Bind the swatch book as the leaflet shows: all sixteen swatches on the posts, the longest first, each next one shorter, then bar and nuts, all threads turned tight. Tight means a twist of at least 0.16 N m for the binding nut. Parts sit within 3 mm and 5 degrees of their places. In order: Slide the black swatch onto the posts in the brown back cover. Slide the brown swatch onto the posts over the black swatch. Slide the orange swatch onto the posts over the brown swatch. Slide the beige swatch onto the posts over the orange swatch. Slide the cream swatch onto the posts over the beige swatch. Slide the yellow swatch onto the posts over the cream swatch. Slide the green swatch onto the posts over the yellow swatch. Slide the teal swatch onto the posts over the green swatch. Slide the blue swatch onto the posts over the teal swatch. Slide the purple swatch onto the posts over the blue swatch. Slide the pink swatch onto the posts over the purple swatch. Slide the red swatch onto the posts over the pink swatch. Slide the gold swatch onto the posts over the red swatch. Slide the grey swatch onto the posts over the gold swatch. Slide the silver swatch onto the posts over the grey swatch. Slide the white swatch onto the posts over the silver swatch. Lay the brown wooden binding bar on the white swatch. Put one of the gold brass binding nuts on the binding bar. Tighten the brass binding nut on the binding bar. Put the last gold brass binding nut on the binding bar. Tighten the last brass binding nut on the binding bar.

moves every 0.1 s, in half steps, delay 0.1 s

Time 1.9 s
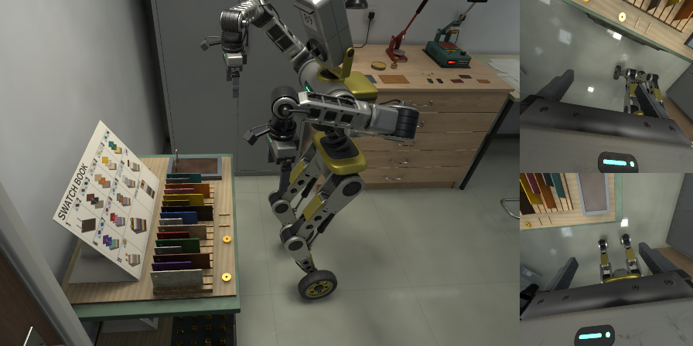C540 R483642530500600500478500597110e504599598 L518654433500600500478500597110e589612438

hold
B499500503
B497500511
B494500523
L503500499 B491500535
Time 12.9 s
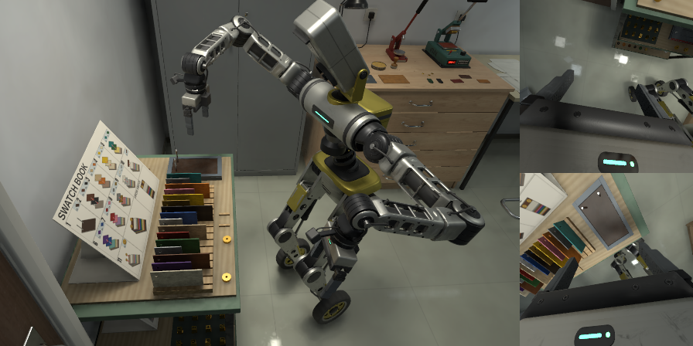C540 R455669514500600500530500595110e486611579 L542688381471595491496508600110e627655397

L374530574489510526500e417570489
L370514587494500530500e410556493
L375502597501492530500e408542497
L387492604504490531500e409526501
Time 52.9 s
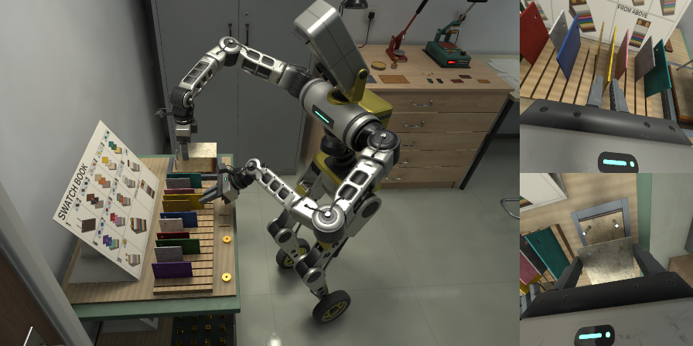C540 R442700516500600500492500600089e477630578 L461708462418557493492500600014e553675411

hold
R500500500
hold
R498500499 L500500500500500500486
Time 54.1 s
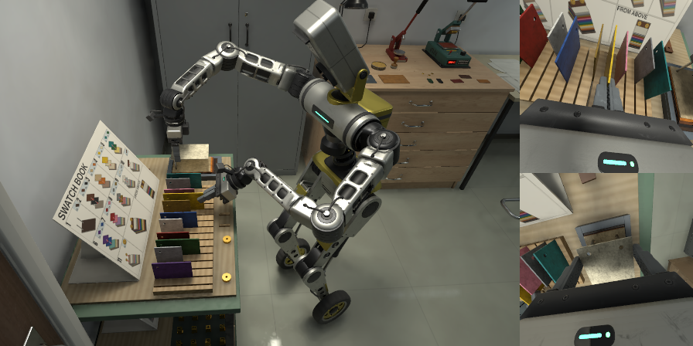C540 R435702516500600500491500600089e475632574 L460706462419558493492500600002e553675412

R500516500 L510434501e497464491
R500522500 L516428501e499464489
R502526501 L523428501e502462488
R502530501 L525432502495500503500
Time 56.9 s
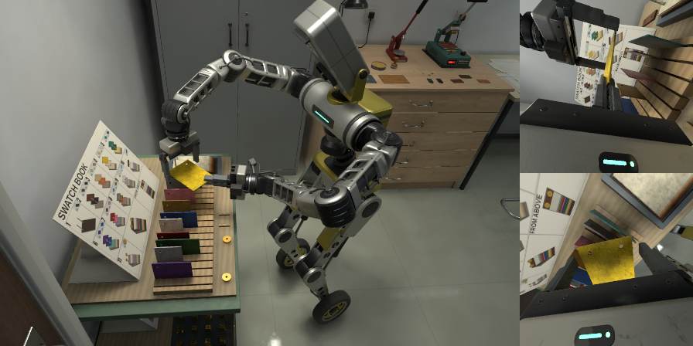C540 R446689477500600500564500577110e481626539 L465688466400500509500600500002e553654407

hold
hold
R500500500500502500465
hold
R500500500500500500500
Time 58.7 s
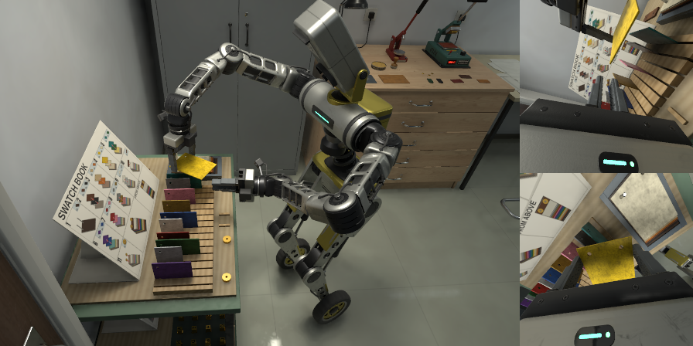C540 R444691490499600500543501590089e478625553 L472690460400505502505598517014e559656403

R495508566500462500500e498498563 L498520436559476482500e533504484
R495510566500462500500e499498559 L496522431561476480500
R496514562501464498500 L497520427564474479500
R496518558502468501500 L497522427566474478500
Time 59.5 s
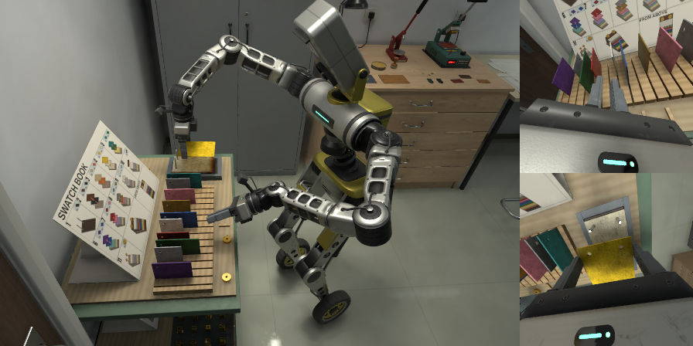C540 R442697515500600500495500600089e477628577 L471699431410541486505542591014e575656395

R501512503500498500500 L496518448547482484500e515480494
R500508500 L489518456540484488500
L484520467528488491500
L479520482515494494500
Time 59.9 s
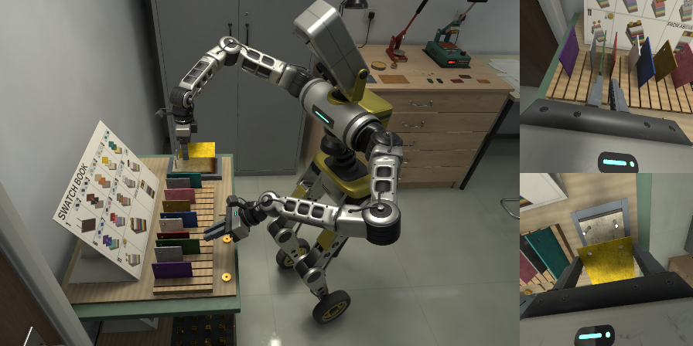C540 R442700516500600500491500600089e477629578 L469703419417555491494506600014e578654394

L477518492
L477518499
L480516497
L484512499
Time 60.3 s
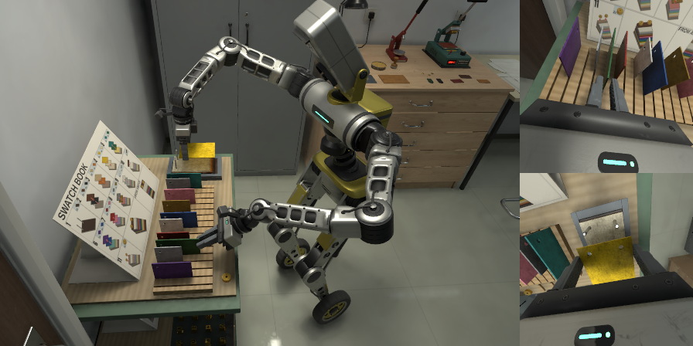C540 R442700516500600500492500600089e477629578 L465707416418557493491500600014e574655396

L490508499
hold
L498500499
hold
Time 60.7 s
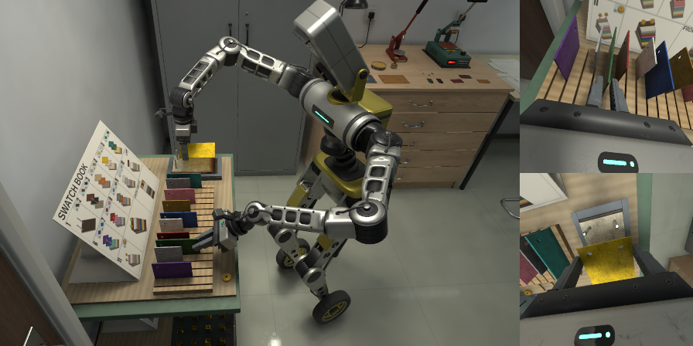C540 R442700516500600500492500600089e477629578 L462709416418557493491500600014e572656396

hold
R490500499 L500500500500500500486
R479500499
R472502497
R470504496
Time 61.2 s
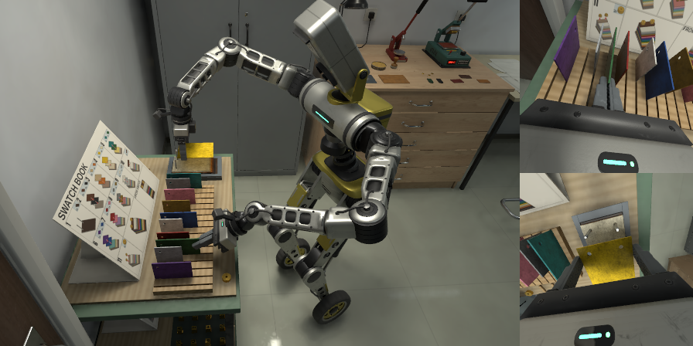C540 R440700516500600500492500600089e476630577 L462708416418557493491500600002e572656396

R475508498 L500496500
R485510499 L500486500
R494512500 L502468501
R500512500 L506450500
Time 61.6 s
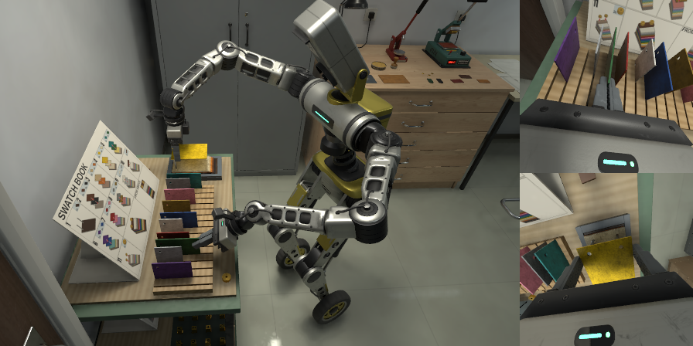C540 R435702516500600500492500600089e475632574 L462707416418557493491500600002e572655396

R500516500 L512434502e516454495
R500520500 L518426502
R500526500 L522428503
R500528500 L523434508496502501500
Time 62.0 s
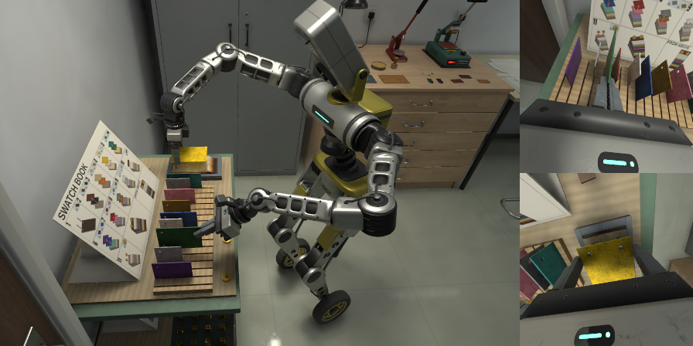C540 R435705516500600500492500600089e475633573 L464694416418557493491500600002e575647395

R500530500e497506495 L521446518486506504500
R500530500 L519464532476510509500
R500526500 L511486542466514512500
R499520502500502500521 L504504550460516512500
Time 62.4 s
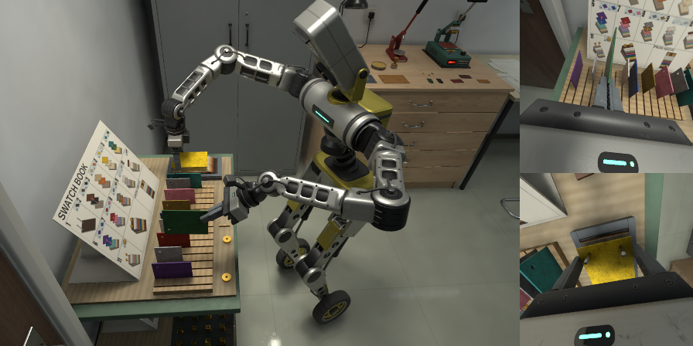C540 R435711515500600500492500600089e474635572 L469682420416554491495510599002e580642394

R500510500 L498510556455518515500
R500502500 L495512559450520517500e463516511
R500490500 L494512563446522518500
R500476500 L490510566443524519500
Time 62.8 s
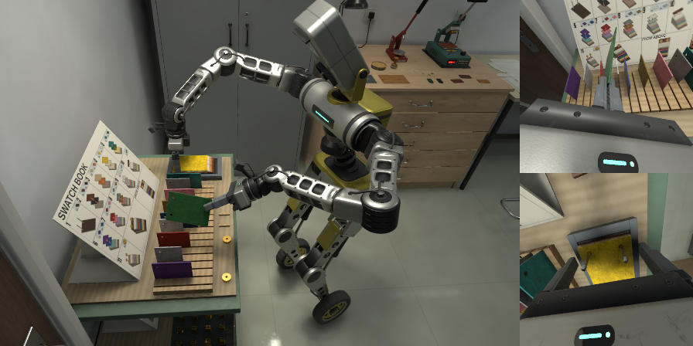C540 R435714516500600500492500600110e474637572 L469684432410541486505542590002e574645396

R500450500 L490510566441524520500
R501430498 L490510566441524520500
R504416487500506500500 L491508565443524519500e454510525
R509412473500516500500 L490508562446522518500e453504528
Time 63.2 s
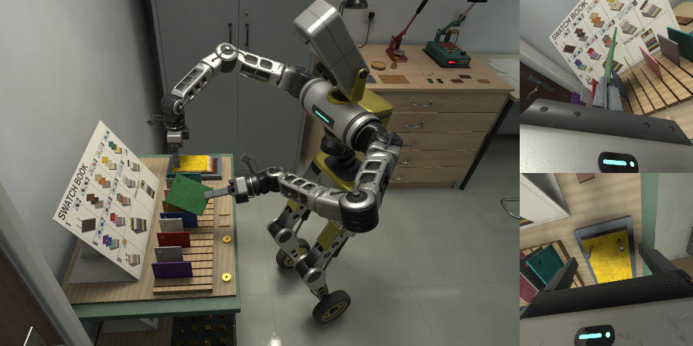C540 R435704515500600500492500600110e475633573 L467686446403522489511578562002e564650400

R515416450500530500500 L489506558447522518500e457502528
R520428427501542498500 L490506554450520517500
R524452409501550498500e510470419 L492504548455518515500
R526476403500554500500 L492504542463516511500
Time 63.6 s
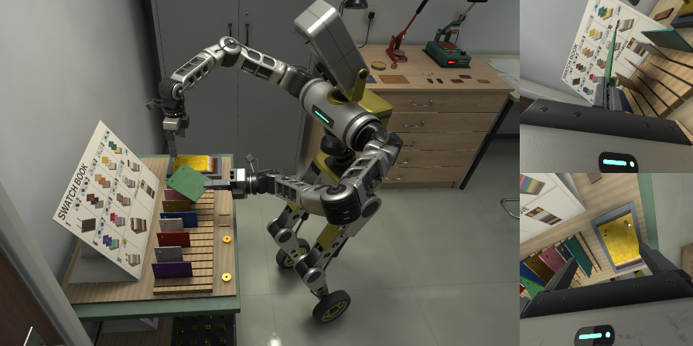C540 R438687505500600500513500599110e477625566 L465688459400506500506597525002e555651406

R525494405500556500500 L494502532472512509500
R526506410500552500500 L496502524479508506500
R521516425500544500500 L498500512489504503500
R517524442500534500500
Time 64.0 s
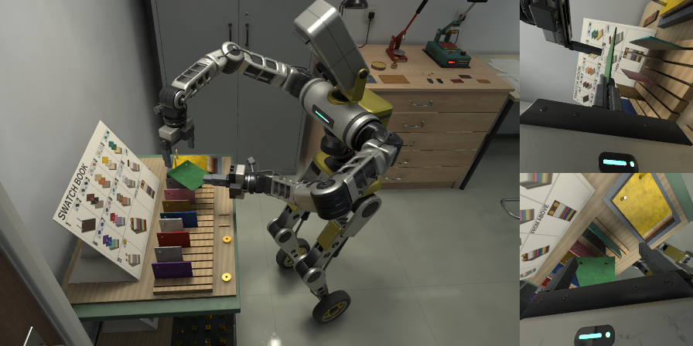C540 R443684485500600500551500586110e480624547 L464689467400500508501600502002e550650409

R508524469499518502500
R501520490499506502500
R500512500
hold
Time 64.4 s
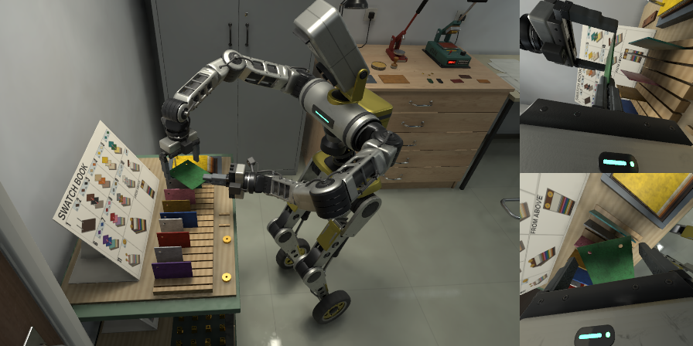C540 R446689477500600500565500576110e481626540 L464688467400500509500600500002e550650409

hold
hold
R497500501500500500465
hold
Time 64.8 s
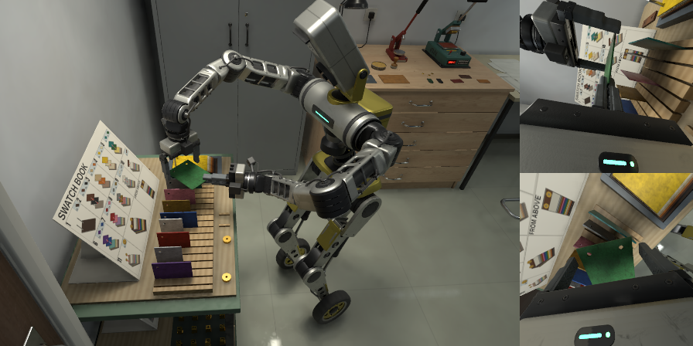C540 R446689477500600500565500576110e481627540 L464688467400500509500600500002e550650409

R500500500
hold
L500500500499500502512
hold
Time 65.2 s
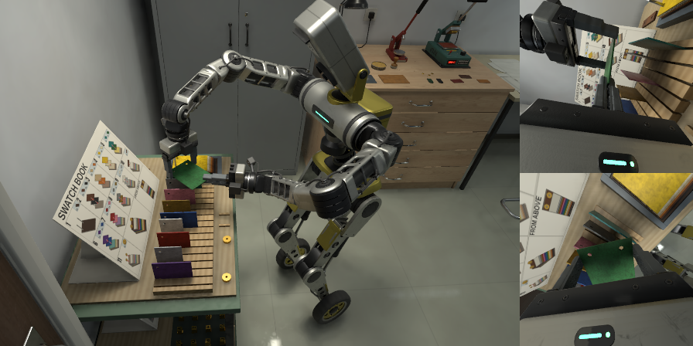C540 R446689477500600500565500576089e480627540 L464688467400500509500600500002e550650409

L498502499500500500500
hold
R500500506500496500500 L506500500
R498502518500488500500 L517498499
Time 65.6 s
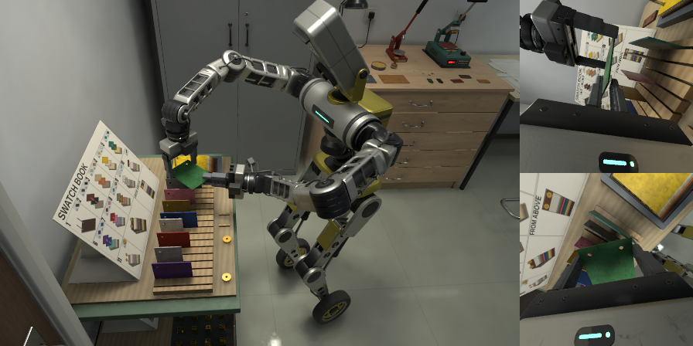C540 R446689477500600500564500577089e481627540 L464689467400500509500600500014e550650409

R497504535500480500500 L525502500505498497500
R497504546498474499500 L528506505516494495500
R497506554500470500500 L521510513530488491500e491518508
R495506559500468500500e494490557 L508512520542482487500
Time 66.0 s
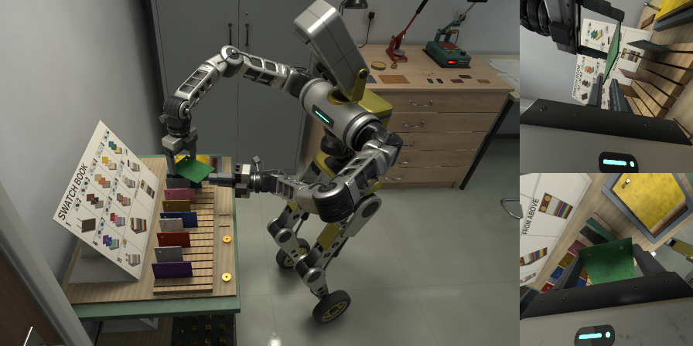C540 R445690485500600500551501586089e479626547 L469689467400502506503600509014e552652408

R493508565501464498500 L497518528554478482500
R494508568501462498500 L491520533564474479500
R494510568500462500500 L489522534569472477500
R496510564500462500500 L486524535573470476500e475550536
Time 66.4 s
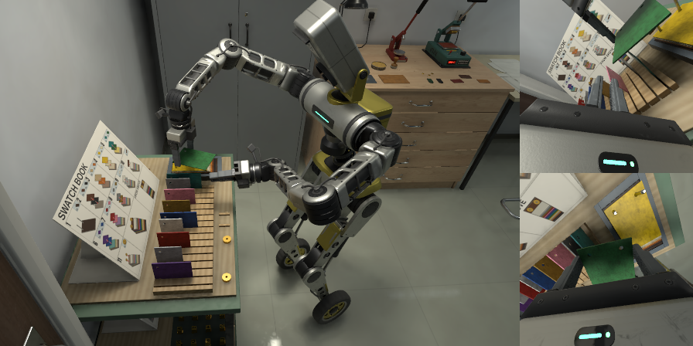C540 R444692499500600500526500597089e477625560 L468693474402516492510586550014e547659413

R495512559502466501500 L485526537575470477500e476546540
R496518556502468501500 L485524537573470476500e481546538
R496520549501472498500 L486522535571472477500e486544535
R497520539501478498500 L489522532566474480500e492540531
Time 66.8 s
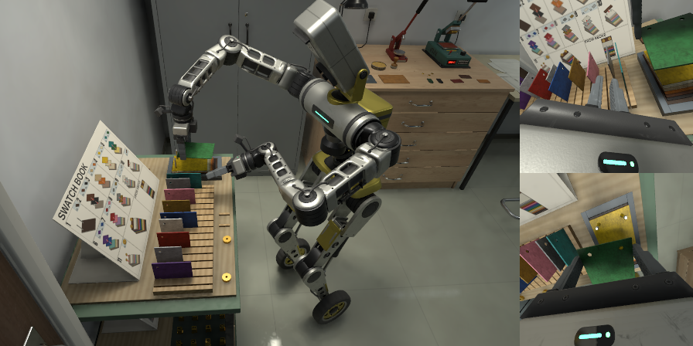C540 R443695512499600500500500600089e477626573 L465698482409540486506544590014e542670421

R498520525500486500500 L487520527556478483500
R499518510 L482522523547482484500
R499512502 L478522516534486488500
R500508500 L477518507516494495500
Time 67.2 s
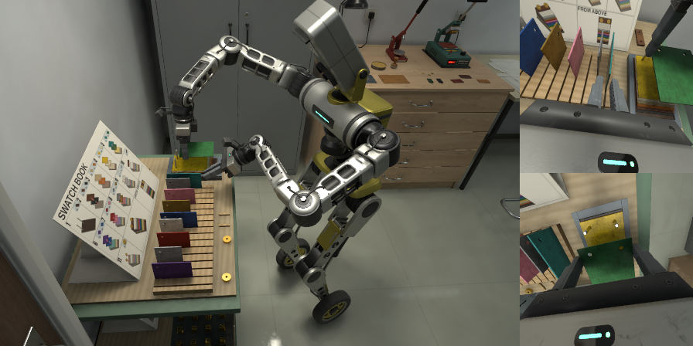C540 R442699516500600500491500600089e477629578 L461703487418556492493505600014e540678427

L477516501506498500500
L477516499502500501500
L479516499
L484514499
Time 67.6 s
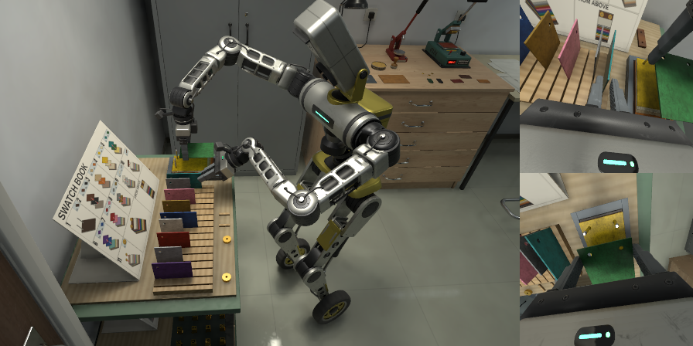C540 R442700516500600500492500600089e477629578 L456707487418557493491500600014e540680430

L490508499
hold
L498500499
hold
L500500500
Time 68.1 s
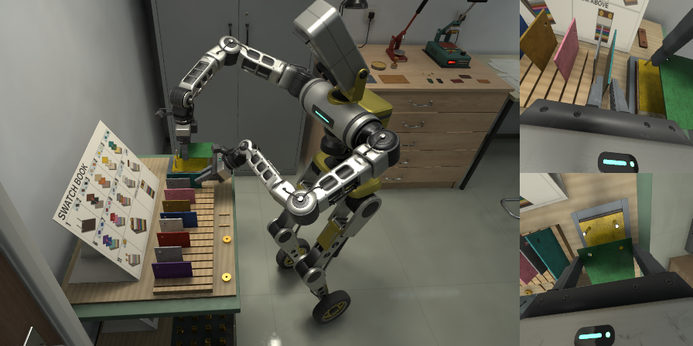C540 R442700516500600500492500600089e477629578 L454708487418557493491500600014e539681431

R494500500 L500500500500500500486
R484500499
R473502497 L500500500
R468502496
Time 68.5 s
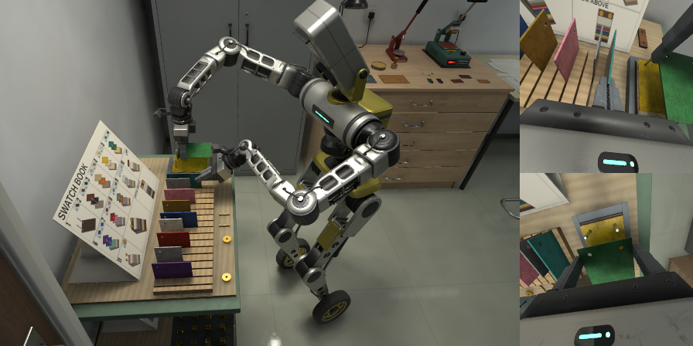C540 R440700516500600500492500600089e476629577 L454708487418557493491500600002e539681431

R470504496 L500498500
R480510497 L500492500
R490512499 L502478501
R497512501 L504458501e491476495
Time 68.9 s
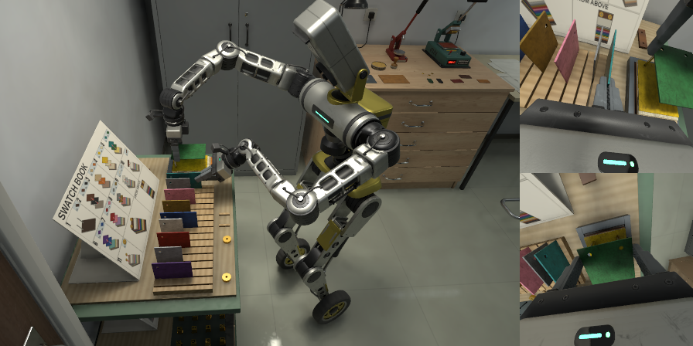C540 R434702515500600500492500600089e475632574 L454707487418557493491500600002e539681431

R499514502 L506440500e490468492
R500518500500502500500 L513430500e489464494
R500520500 L521428501
R500524500 L525428502497500501500
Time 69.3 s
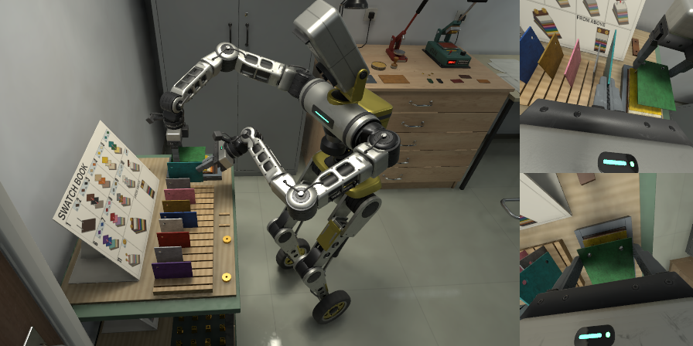C540 R434705516500600500492500600089e475633573 L457694488418557493491500600002e537675430

R500528500 L525438500491504503500
R500530500 L523454495481508506500
R500526500e498504493 L518476489472512509500
R500520500 L513496487462514513500
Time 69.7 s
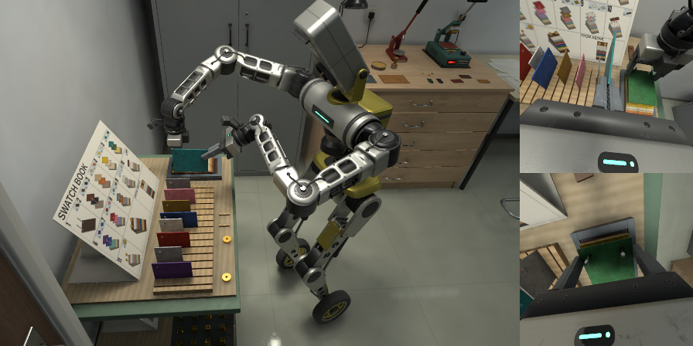C540 R434711516500600500493500600089e474636573 L462682487416554491495510599002e537668428

R500512500500500500521 L508508482455516515500
L503510480451520515500e510474478
R500496500 L501512477448522516500
R500484500 L500512475446522518500
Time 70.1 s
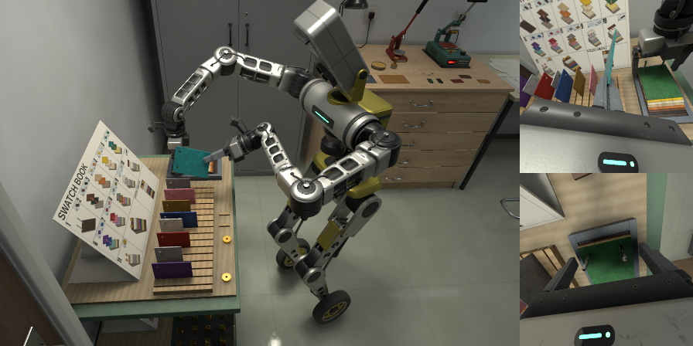C540 R434714516500600500493500600110e474636572 L463684483409540486506543590002e538664423

R500464500 L501512473443522519500
R500442500 L499510472441524518500
R503424492500504500500 L499510472441524518500e519476475
R506414481500512500500 L499508472444522517500e518474477
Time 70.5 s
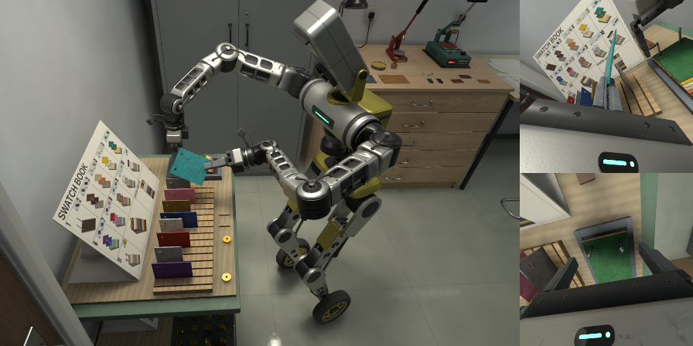C540 R434704516500600500493500600110e475633573 L463686477403522489511578562002e542660418

R511414460500522500500 L498508474446522518500e518474479
R517424436500536500500 L498508474450520517500
R523442417500548500500 L497506476455518515500
R527466406501554498500 L497504478460516512500
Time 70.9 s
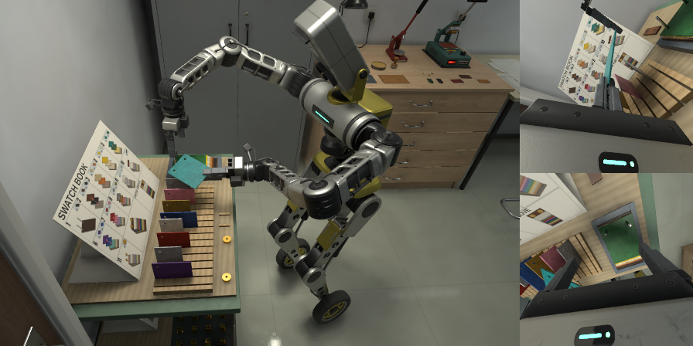C540 R437687505499600499514501599110e477625567 L463688472400507500506597525002e546655413

R528486404501554498500 L497502482465514509500
R527502408500552500500 L498502487474510508500
R523510419500548500500e515504423 L498502493485506506500
R520520435500540500500
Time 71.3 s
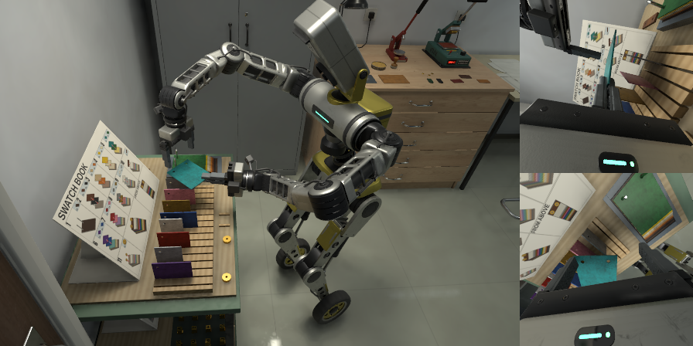C540 R443684485500600500551500586110e479624549 L462688468400500508501600502002e549652410

R513524456499526502500 L500500500497500501500
R504524480
R499516497500502500500
R499506502
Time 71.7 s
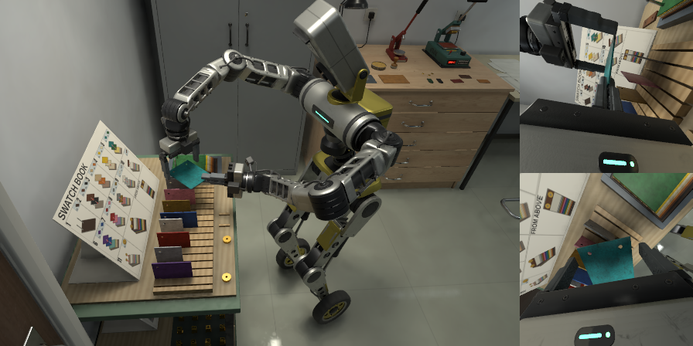C540 R446689477500600500564500577110e481626539 L462688468400500508500600500002e549652410

hold
R500500500
hold
R500500500500500500465
hold
